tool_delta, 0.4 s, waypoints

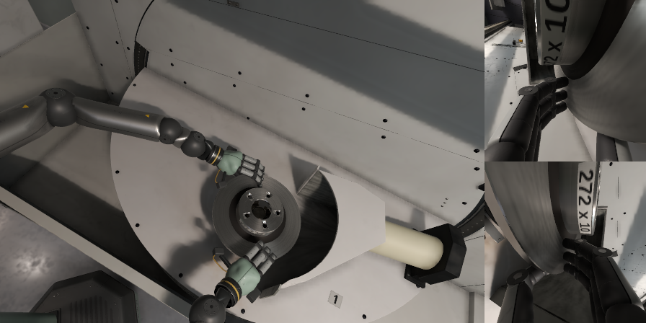R 175 748 150, 65 41 64, 29 -91 29, 6, tips 0 -20 144, 23 5 145, 0 4 145, -23 2 144. L 166 749 379, 90 37 -23, -36 93 8, 5, tips 0 19 145, 23 -4 145, 0 -4 145, -23 -2 144. Camera 893, 13 86 50, 99 -15 0

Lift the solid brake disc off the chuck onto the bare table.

R500552475501500500494t500530484i500488494m500488494r500489494 L501446477500500501495t500468483i500511494m500511494r500510495
